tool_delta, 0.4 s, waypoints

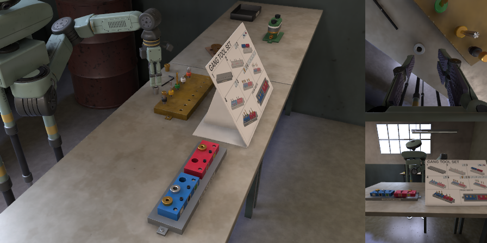R -126 685 1319, 0 100 -1, 34 -1 -94, 46. Base. Camera 767, -1 56 83, 100 1 0

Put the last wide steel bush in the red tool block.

R510484523501500498500 B500500500
